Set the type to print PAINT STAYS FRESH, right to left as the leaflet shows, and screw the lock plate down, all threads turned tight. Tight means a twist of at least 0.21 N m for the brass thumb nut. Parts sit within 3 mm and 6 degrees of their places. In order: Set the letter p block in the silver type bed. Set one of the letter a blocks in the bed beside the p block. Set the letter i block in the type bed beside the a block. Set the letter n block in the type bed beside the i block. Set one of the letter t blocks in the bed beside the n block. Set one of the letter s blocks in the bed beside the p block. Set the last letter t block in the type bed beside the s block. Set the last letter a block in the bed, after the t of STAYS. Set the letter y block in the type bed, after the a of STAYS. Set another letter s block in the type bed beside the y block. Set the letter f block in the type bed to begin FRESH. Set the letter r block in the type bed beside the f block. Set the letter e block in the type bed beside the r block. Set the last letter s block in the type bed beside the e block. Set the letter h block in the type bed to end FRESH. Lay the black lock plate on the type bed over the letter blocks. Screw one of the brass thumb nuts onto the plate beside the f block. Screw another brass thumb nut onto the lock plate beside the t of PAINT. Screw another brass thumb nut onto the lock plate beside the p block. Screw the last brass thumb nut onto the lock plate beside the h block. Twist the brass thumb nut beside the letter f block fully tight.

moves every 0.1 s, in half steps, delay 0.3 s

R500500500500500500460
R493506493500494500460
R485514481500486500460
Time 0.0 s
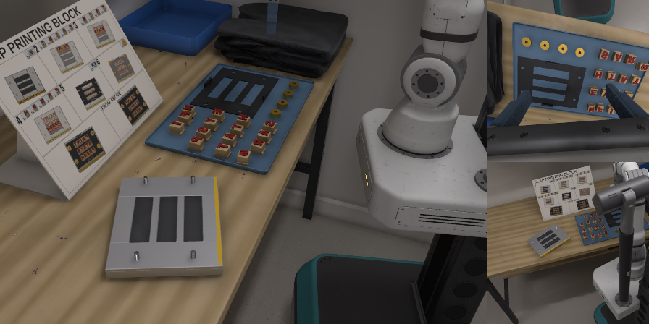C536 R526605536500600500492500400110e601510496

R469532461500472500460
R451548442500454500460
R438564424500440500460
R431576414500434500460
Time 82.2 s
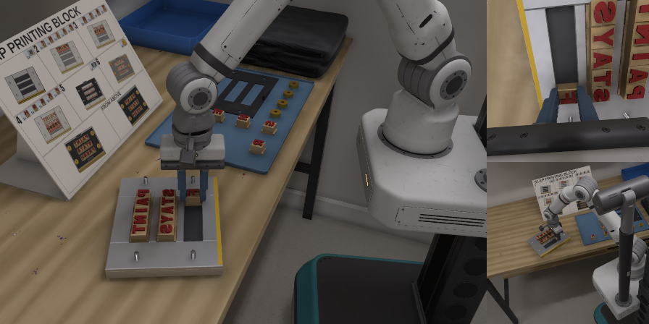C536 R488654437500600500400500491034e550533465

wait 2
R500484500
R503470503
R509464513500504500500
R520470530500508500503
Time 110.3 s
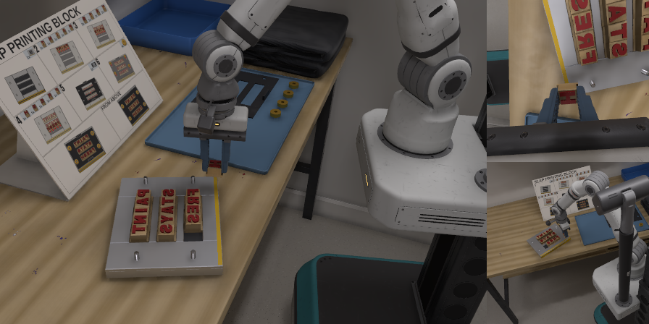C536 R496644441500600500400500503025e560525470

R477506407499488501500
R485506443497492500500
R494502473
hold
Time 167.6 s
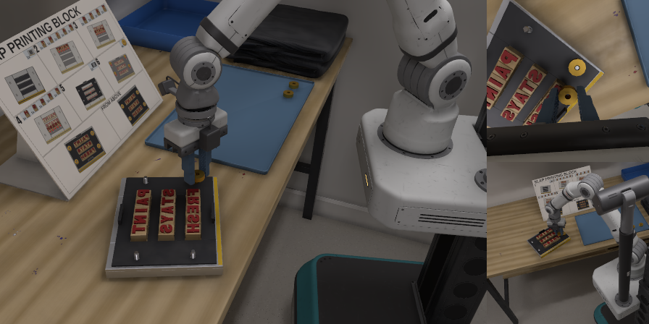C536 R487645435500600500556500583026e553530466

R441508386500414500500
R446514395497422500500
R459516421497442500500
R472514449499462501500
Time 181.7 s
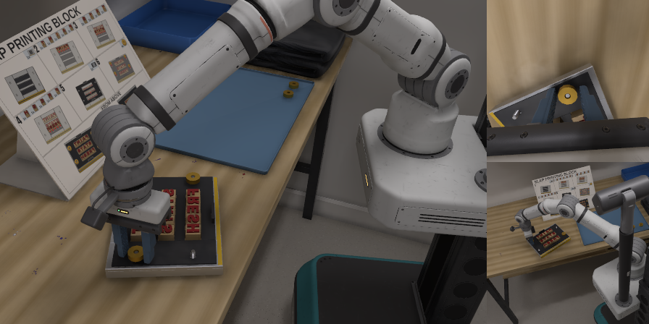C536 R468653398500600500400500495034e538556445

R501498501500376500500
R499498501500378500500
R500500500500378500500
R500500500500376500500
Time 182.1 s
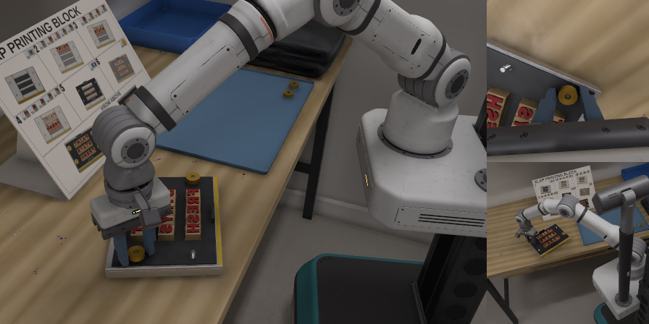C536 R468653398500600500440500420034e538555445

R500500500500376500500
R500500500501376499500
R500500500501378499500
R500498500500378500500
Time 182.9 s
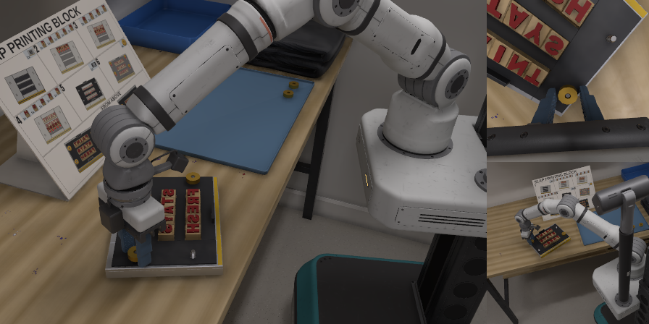C536 R468652398500600500590500456034e538556445

R501498501500376500500
R500500500500378500500
R500500500500378500500
R500500500500376500500
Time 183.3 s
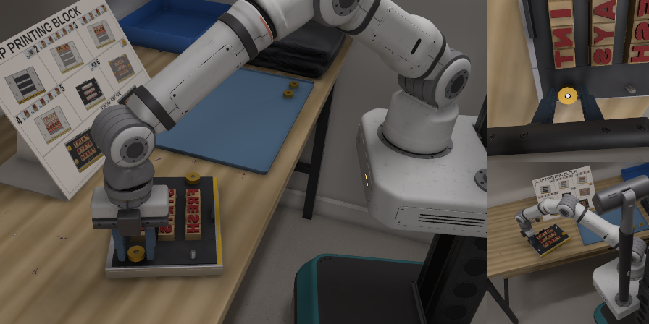C536 R468653398500600500591500542034e538556445

R500500500500376500500
R500500500500380500500
R500498500500400500500
R500498500500424500483
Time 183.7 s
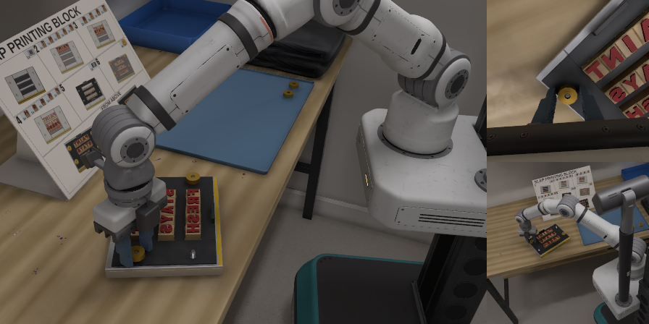C536 R468653398500600500526500597034e538556445

R500498500500456500500
hold
hold
hold
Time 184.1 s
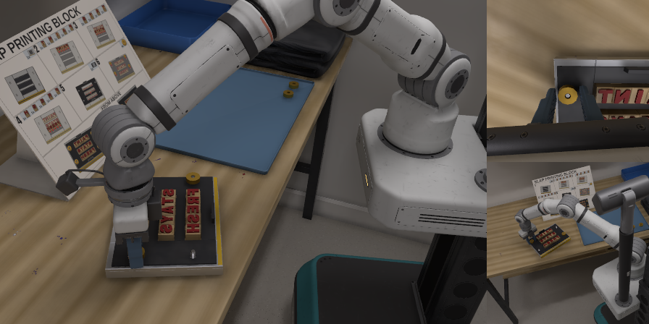C536 R468652398500600500472500596032e538556445

hold
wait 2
R500500500500526500500
R500500500500558500500
R500500500500590500500
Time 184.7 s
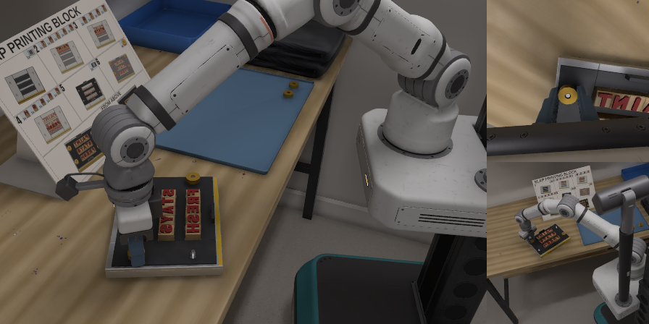C536 R468652398500600500470500595026e538556445

R500500500500610500500
R500500500500620500500
R500500500500622500500
R500500500500622500500
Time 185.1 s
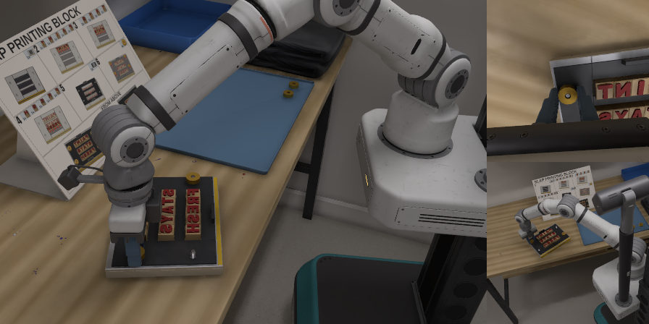C536 R468652398500600500515500599026e538556445

R500500500500624500500
R500500500500624500500
R500500500500624500500
R500500500500624500500
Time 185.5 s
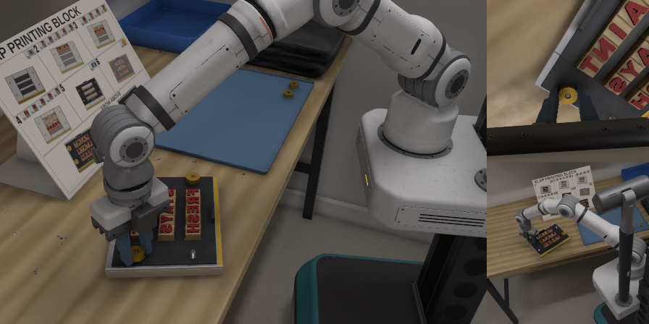C536 R468652398501600500591500542026e538556445

R500500500500624500500
R500500500500622500500
R500500500500622500500
R500500500500624500500
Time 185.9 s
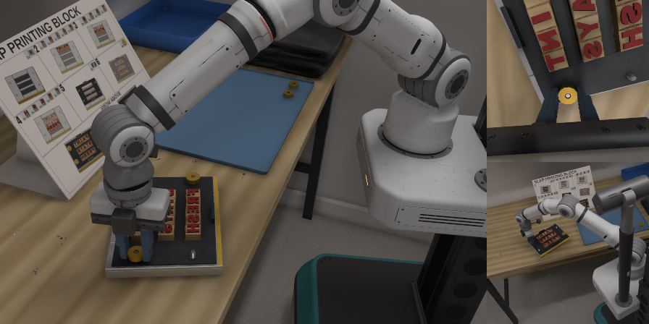C536 R468653398500600500594499467026e538556445

R500500500500624500500
R500500500500624500500
R500500500500624500500
R500500500501624499500
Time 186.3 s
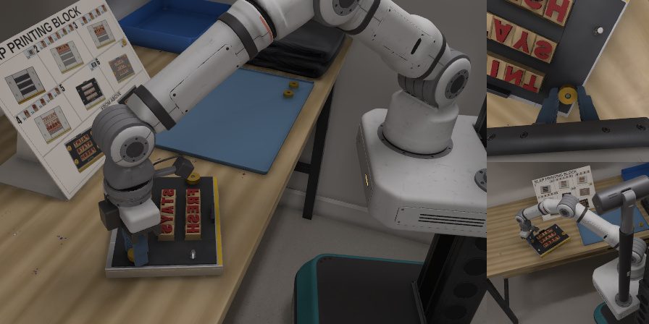C536 R468653398500600500535499406026e538555445

R500500500501622499500
R500500500500622500500
R500500500500624500500
R500500500500624500500
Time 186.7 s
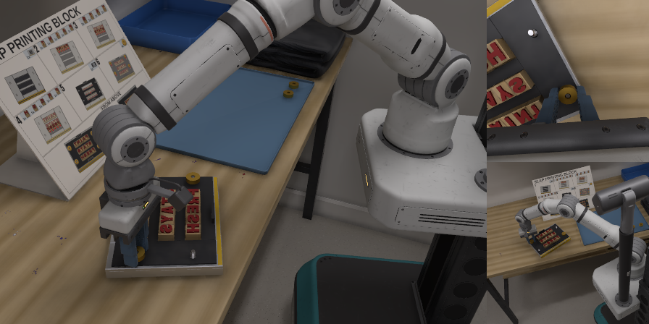C536 R468653398500600500450500413026e538556445

R500500500500624500500
R500500500500624500500
R500500500500620500500
R500500500500600500500
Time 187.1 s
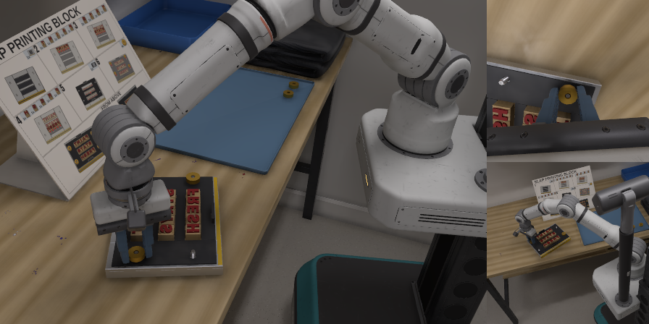C536 R468653398500600500400500494026e538556445

R500500500500576500500
R500500500500544500500
hold
hold
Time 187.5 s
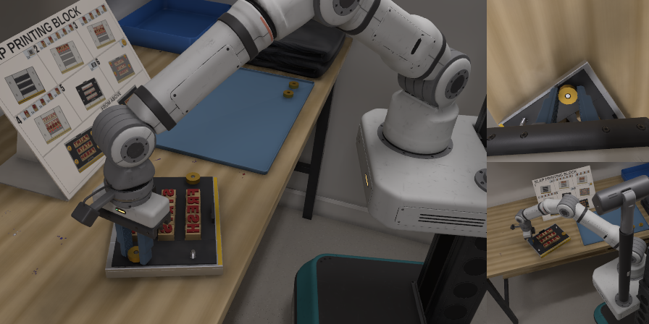C536 R468653398500600500418500557026e538556445

hold
R500500500500500500510
R500500500500500500508
hold
hold
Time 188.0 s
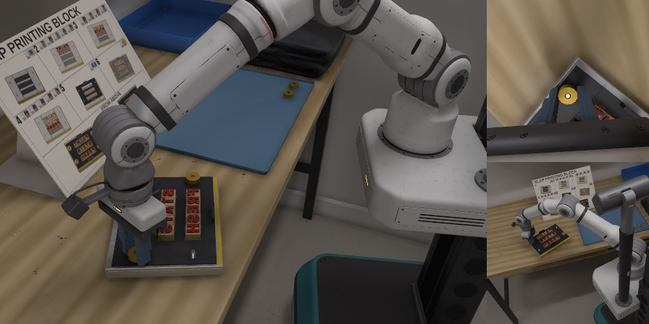C536 R468653398500600500426500567026e538556445

R501500501500486500500
R501500501500462500500
R500498500500434500500
R500498500500408500500
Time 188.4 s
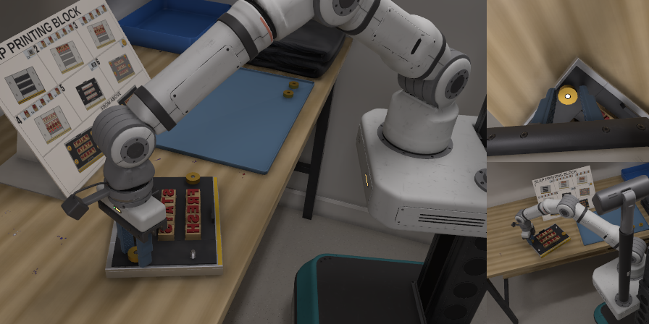C536 R468653398500600500425500566034e538556445

R500500500500392500500
R500500500500386500500
R500500500500384500500
R500500500500384500500
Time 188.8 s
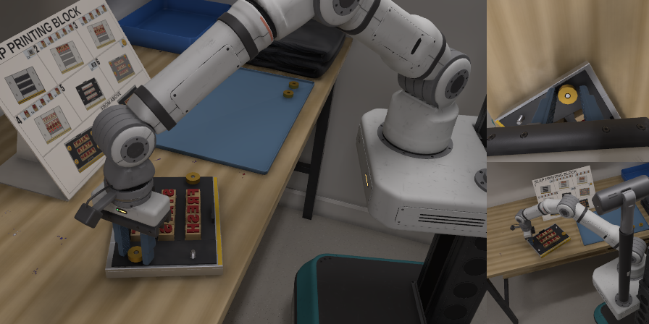C536 R468653398500600500402500520034e538555445

R500500500500384500500
R500500500500384500500
R500498500500396500500
R501498499500416500500
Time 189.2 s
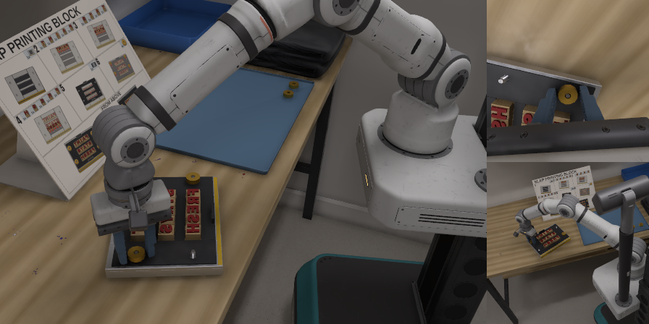C536 R468653398500600500425500434034e538556445

R500498500500444500483
R501500501500474500500
hold
hold
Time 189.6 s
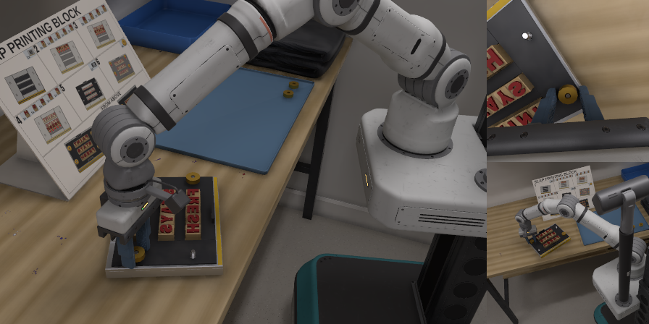C536 R468653398500600500473500404034e538556445

hold
hold
hold
hold
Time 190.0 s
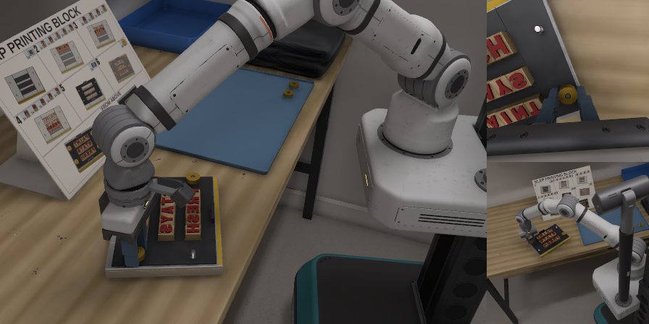C536 R468653398500600500479500402026e538555445

R500500500500528500500
R500500500501554499500
R500500500501568499500
R500500500500568500500
R500500500500568500500
R500500500500568500500
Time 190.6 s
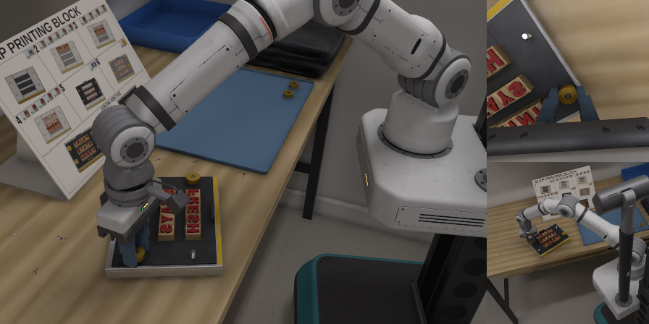C536 R468653398500600500445500416026e538556445

R500500500500568500500
R500500500500568500500
R500500500500568500500
R500500500500566500500
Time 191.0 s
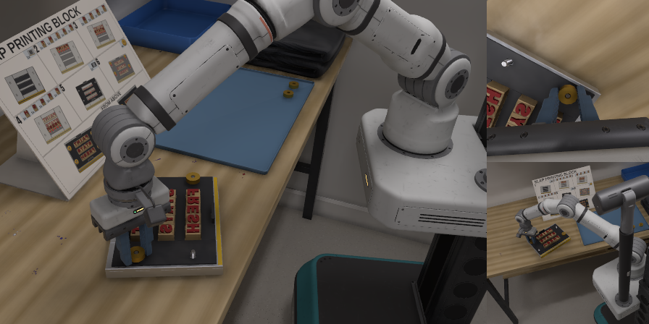C536 R468653398500600500416500446026e538556445

R500500500500556500500
R500500500500544500500
R500500500500538500500
R500500500500536500500
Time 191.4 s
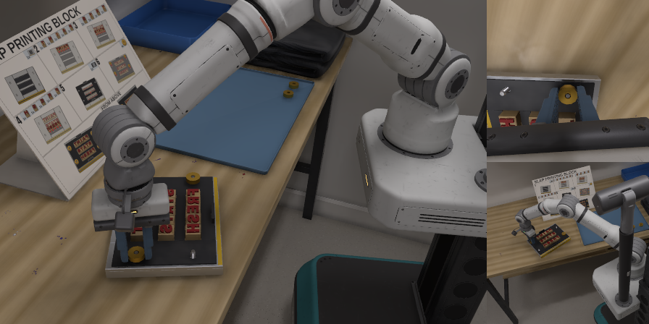C536 R468653398500600500401500489026e538556445

R500500500500536500500
R500500500500536500500
R500500500500532500500
R500500500500526500500
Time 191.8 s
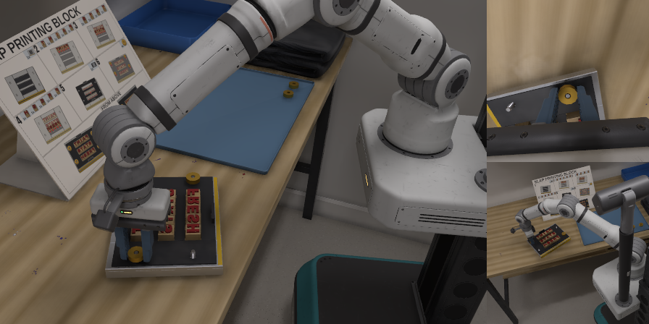C536 R468653398500600500401500515026e538556445

R500500500500522500500
R500500500500520500500
R500500500500516500500
R500500500500510500500
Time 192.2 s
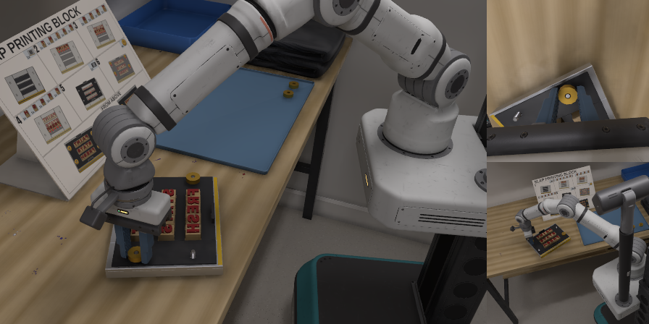C536 R468653398500600500406500533026e538556445

R500500500500508500500
R500500500500508500500
R500500500500508500500
R500500500500508500500
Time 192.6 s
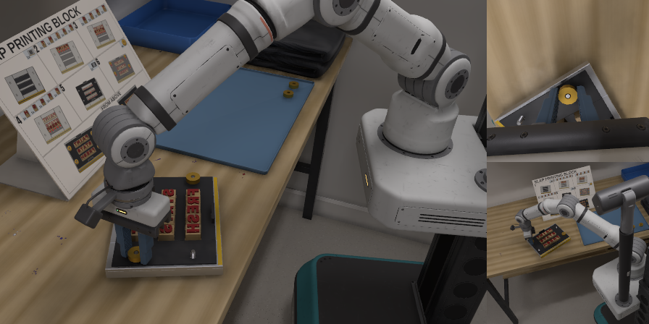C536 R468653398500600500408500540026e538556445

hold
hold
R501500501500502500510
hold
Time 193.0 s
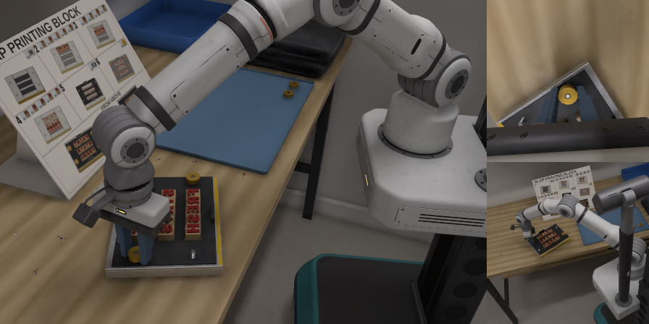C536 R468653398500600500410500543026e538556445

hold
R500498500
hold
hold
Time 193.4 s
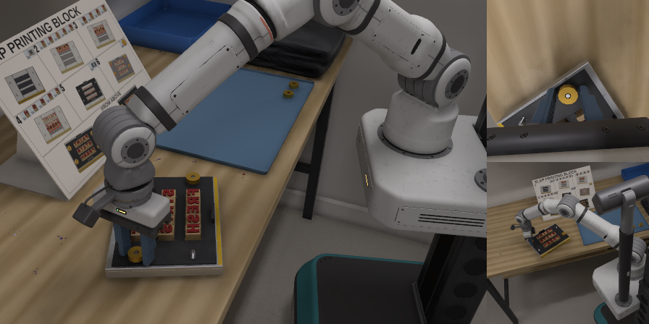C536 R468653398500600500410500543036e538555445

hold
R500486500
R501472501
R508468514500494500500
R517476533500484500503
R530486565500470500500
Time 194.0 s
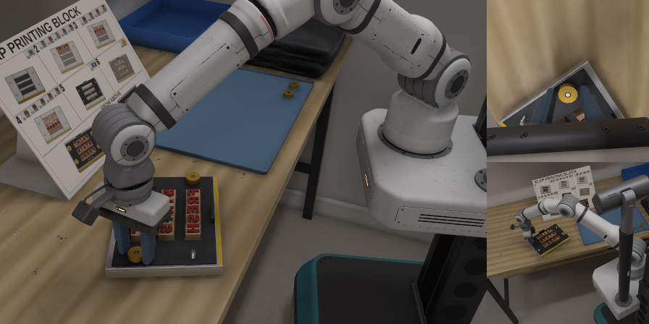C536 R469649398500600500410500543036e539554445

R543492591500458500500
R554496608500450500500
R558498615501446499500
R559500620501446499500
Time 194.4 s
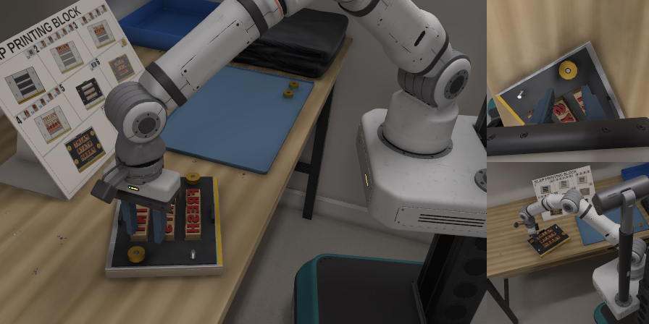C536 R475647413500600499402500521039e543544453

R559498620501444499500
R559498620500444500500
R558498618500444500500
R558500618501444499500
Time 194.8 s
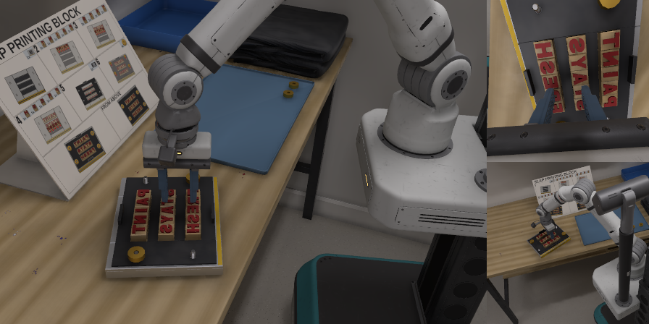C536 R486647435500600500401500487039e552531466

R558498618503444500500
R556498620503444500500
R558498621501446499500
R559500620501446499500
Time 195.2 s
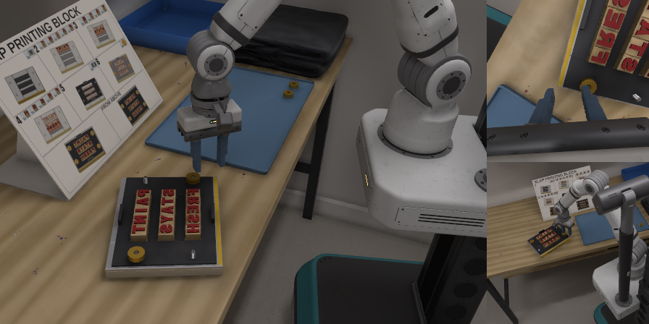C536 R498647459500600500414500449039e560523478

R558500618500444500500
R556498620500444500500
R558498621501444499500
R558498621503444500500
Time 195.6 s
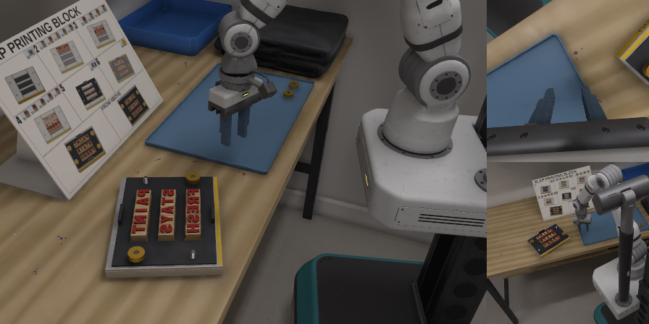C536 R510647484500600499440499420039e569518489

R556500620503444500500
R556500620501444499500
R558500621501444499500
R556498622501444499500
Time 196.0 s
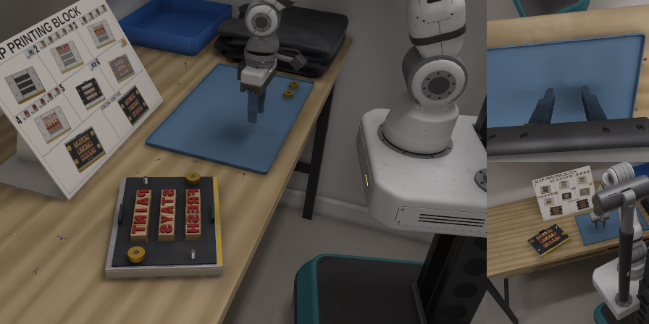C536 R523647511499600499481499402039e577515498

R558502621503444500500
R554514617503448500500
R550528607501452499500
R538536582501464499500
